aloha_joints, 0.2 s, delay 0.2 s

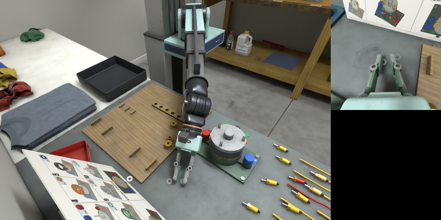R joints 52 86 140 140 -20 -37 -154, 569 -748 24, 29 -73 -62, -93 -38 0, 18. Torso joints 546. Camera 762 -977 581, -53 51 -68, 73 68 -6
[0.912, 1.502, 0.140, 0.140, -0.356, -0.652, -2.682, 0.19, 0.546]

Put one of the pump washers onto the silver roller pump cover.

[0.934, 1.466, 0.129, 0.129, -0.207, -0.434, -2.903, 0.24, 0.546]
